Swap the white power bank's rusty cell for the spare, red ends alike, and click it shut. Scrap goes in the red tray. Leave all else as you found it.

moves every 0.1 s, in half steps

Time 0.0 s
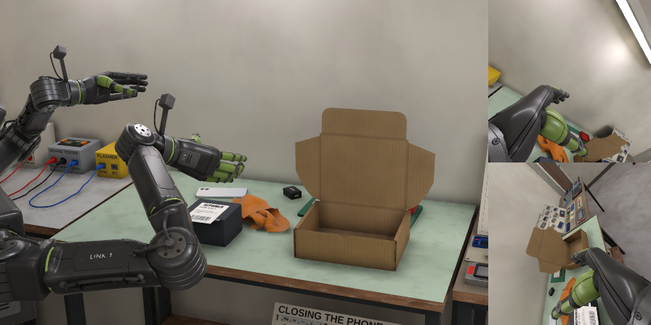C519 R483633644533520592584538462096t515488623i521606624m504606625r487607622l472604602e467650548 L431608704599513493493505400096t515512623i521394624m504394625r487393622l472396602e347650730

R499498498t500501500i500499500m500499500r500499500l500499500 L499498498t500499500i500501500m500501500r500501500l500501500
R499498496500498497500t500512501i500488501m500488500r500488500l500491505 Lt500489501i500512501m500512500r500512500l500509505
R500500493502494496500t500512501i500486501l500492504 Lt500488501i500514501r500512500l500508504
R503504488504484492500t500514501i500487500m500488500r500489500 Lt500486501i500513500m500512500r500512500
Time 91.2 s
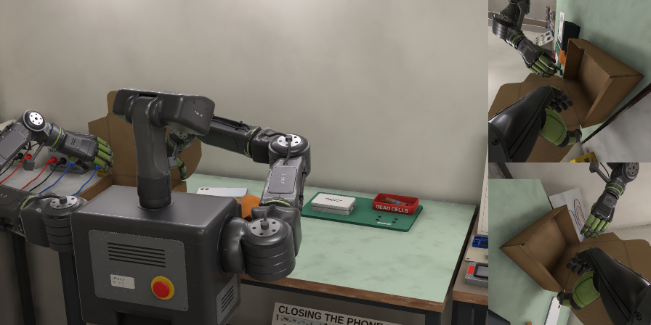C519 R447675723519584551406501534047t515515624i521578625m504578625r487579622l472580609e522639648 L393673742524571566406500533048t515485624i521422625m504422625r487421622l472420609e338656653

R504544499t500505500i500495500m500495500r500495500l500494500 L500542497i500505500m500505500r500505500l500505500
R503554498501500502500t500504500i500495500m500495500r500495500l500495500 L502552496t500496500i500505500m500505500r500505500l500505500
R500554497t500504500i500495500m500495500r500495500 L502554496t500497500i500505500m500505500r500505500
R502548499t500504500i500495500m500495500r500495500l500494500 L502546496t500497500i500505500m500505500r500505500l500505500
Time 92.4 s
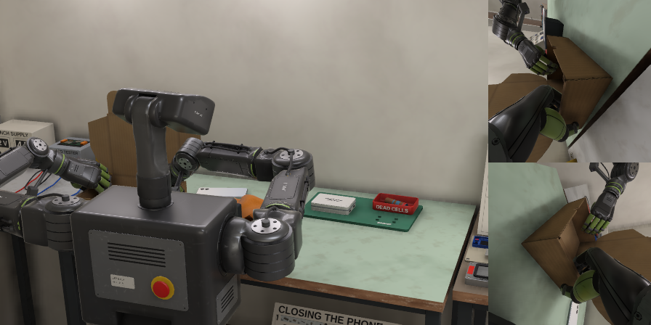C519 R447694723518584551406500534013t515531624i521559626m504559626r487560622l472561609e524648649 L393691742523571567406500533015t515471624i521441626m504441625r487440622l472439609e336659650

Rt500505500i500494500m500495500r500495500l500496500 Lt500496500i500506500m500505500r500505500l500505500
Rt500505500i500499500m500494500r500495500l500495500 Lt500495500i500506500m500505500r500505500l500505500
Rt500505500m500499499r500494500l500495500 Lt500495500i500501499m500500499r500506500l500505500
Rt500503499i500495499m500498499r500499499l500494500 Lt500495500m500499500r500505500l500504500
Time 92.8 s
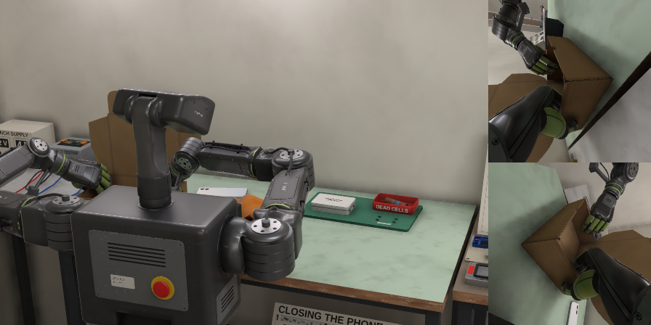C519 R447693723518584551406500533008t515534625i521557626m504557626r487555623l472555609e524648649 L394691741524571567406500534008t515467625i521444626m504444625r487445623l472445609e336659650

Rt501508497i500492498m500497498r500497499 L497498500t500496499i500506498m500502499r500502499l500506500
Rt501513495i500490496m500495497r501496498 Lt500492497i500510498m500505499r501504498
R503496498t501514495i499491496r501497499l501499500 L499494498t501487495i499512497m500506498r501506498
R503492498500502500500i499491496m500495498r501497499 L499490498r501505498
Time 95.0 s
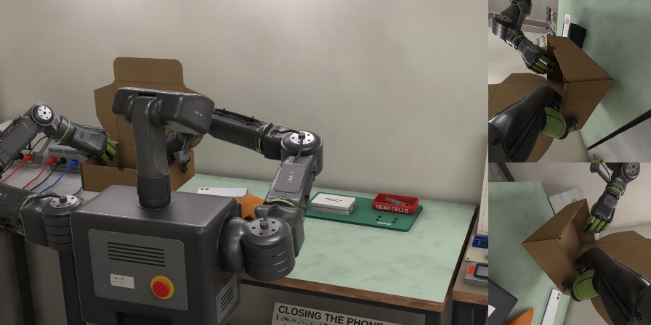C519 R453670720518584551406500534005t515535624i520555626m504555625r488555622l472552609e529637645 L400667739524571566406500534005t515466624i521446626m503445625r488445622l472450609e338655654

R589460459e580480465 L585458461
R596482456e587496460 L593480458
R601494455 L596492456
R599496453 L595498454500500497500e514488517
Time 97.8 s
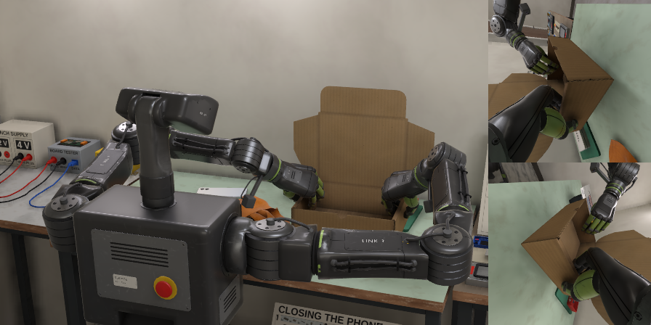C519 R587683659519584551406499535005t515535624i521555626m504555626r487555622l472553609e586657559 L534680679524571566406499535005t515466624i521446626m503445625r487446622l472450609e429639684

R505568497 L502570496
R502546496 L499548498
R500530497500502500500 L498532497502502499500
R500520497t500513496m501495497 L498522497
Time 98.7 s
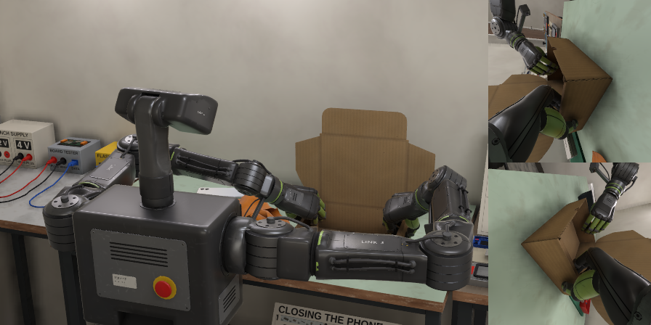C519 R587694658519584551406500535005t515535624i521555626m505555625r487555622l472553609e585659556 L535691678525571566407500536005t515466624i521446626m503446625r487446622l472450609e431647685

hold
Rm500496499
R497496500
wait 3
Li500508497m501503499
R499498498t500506498i500496499m500498499r500498499l500499500 Lt501494498i500504498m500501499r500502499
R500500500t500499500i500501500m500501500r500501500l500501500 L496498501t500501500i499500500m499500500r500499500
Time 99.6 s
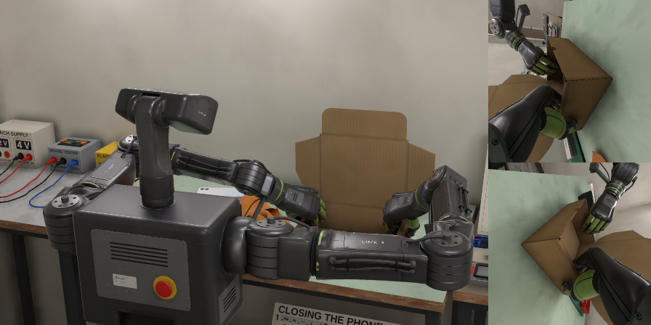C519 R587693658519584551406500535006t515534624i521555626m504555626r487555622l472552609e585659556 L535691678525571566407500536006t515467624i521446626m504445625r487446622l472450609e431647685

R500500500500502500500t500498500i500502500m500503500r500503500l500502500 Lt500502500i499498500m500498500r500497500l500497500
Rt500496500i500504500m500504500r500504500l500504500 L496498501t500504500i500496500m500496500r500496500l499495500
Rt500489500i500514499m500513499r500511500l500519500 Lt500511500i500484499m500487499r500489499l500486500
R497498500t500484500i500522498m500518499r501515500l501526500 Lt500516500i500477498m500481500r501484500l500476500
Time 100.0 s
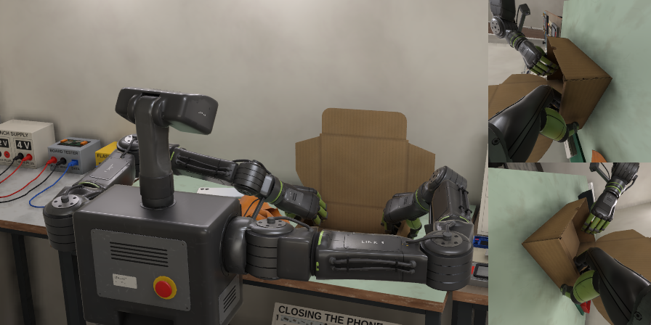C519 R588694658519584551407500536023t515526624i521564626m504565625r487563622l471565609e585659556 L534691679525571566407500536024t515474624i521435626m503436625r487437621l471440609e430647685

Rt500489500i500516499l501518500 Lt500511500i500483499l501479500
Ri500507500r500510500 Lt500505500i500493500r500490500
Ll501495500
Rr500503500 Li500501500
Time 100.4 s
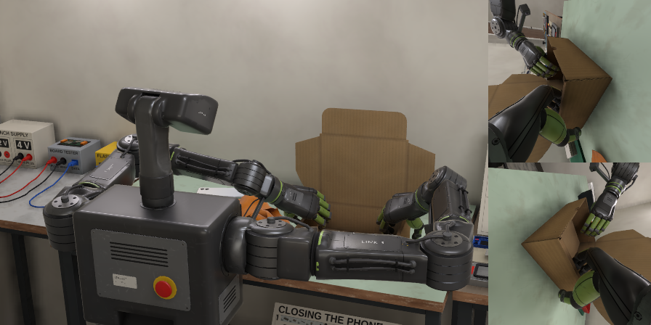C519 R588694658519584551407499536043t515518624i521576625m504576625r487576622l472578609e585659556 L534691678525571566407500536044t515482624i521423625m503424625r487424622l473422609e430647685

Li500501500l500499500
hold
R497488500 L498488497
R498474497 L498476497
R497456495 L495456496
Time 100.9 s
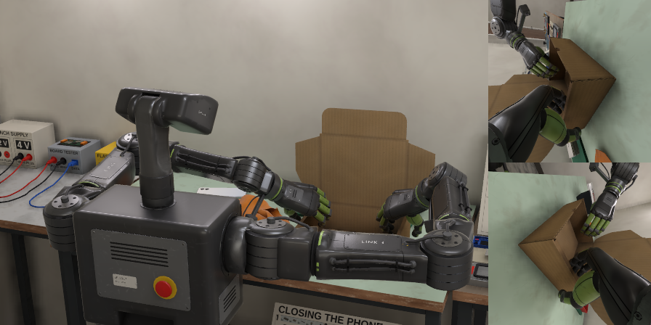C519 R588691658519584551407499536043t515518624i521576625m504576625r488576622l472578609e585659556 L534688678525571566407499536043t515482624i521424625m503424625r487424622l472422609e430646685

R495440493t500499500i500501500m500501500r500502500l500502500 L495440496t500501500i500499500m501499500r500498500l500498500
R492430489t500487500i500513500m500513500r500513500l500513499 L493430490t500513500i500487500m501487500r500487500l500487499
R489430478t500475500i500525500m500525500r500521500l500521496 L489430481t500525500i500475500m500475500r500477500l500479496
R483436466t501473498i500524499m500527500r500523500l500522493 L484436467t500527499i500476500m500473500r500476500l500479493
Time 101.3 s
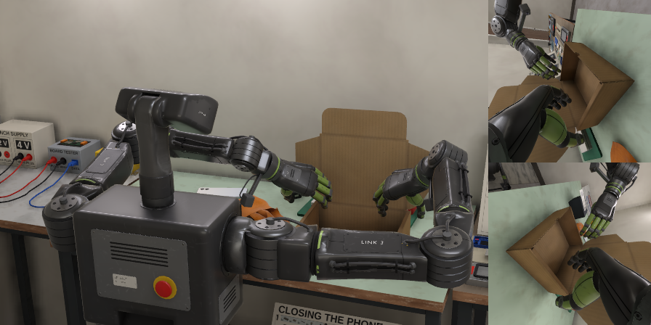C519 R586677655519584551407500536080t515500625i521595626m504594626r488593622l472595607e585657556 L533674675525571566407500536081t515501625i521405626m504405626r487406622l472405607e429638683

R477444455i500514499 L477444455l500487494e498456487
R474452447i500507499r500510499 L474452447i500494498m500493499r500491500
R471460442t500497500 L474458443r500496500
R472466444 L475464444
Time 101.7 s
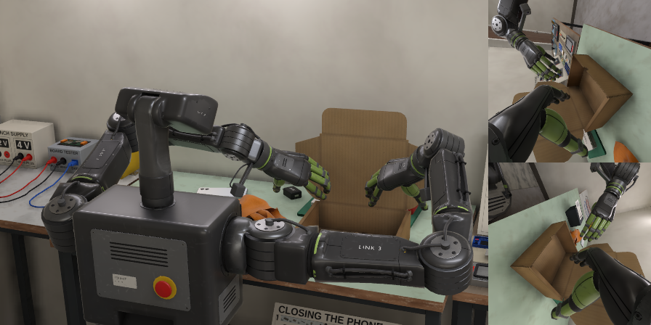C519 R581667643519584551407500536096t515487623i521605625m504606625r488606621l472604602e583656549 L527664664525571566407500536096t515512623i521398625m504394625r487393622l472396603e428630681

R477470450 L474470450
R479476461 L479476461
R485482472 L486482473
R490490485 L491490484
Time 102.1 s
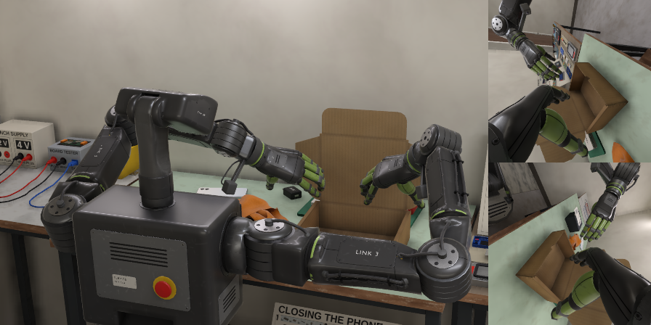C519 R577663636519584551407500536096t515487623i521605625m504606625r488607621l472604602e581656542 L524660656525570566407500536096t515512623i521398626m504394625r487393622l472396603e428625679

hold
R498498501
hold
hold
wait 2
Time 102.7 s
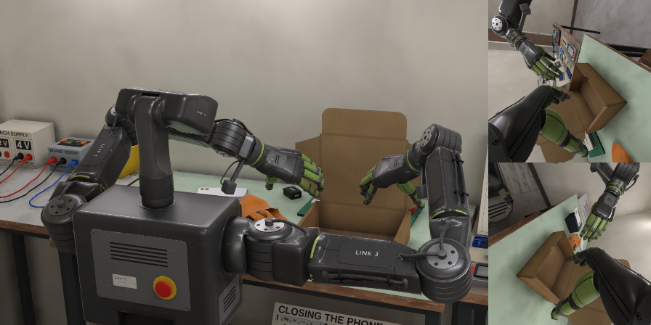C519 R577663635519584551407499536096t515487623i521605625m504606625r488607621l472604602e581656542 L524660656525571566407499536096t515512623i521398626m504394625r487393622l472396603e428625679

R495498503 L495498503
hold
hold
hold
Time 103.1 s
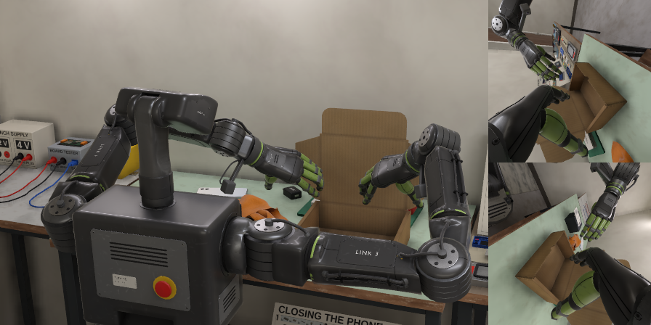C519 R577663636519584551407499536096t515487623i521605625m504606625r488607621l472604602e581656542 L523660656525571566407500536096t515512623i521398626m504394625r487393622l472396603e428625679

hold
hold
hold
hold
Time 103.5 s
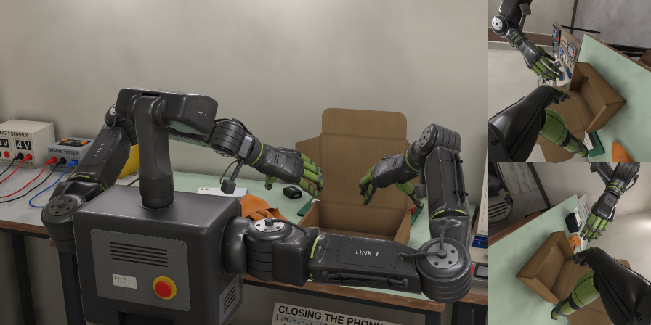C519 R577663636519584551407499536096t515487623i521605625m504606625r488607621l472604602e581656542 L523660656525571566407499536096t515512623i521398626m504394625r487393622l472396603e428625679

hold
hold
hold
hold
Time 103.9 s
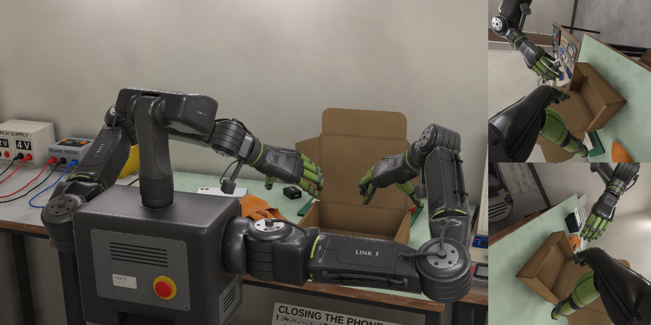C519 R577663636519584551407499536096t515487623i521605625m504606625r488607621l472604602e581656542 L523660656525571566407499536096t515512623i521398626m504394625r487393622l472396603e428625679

done
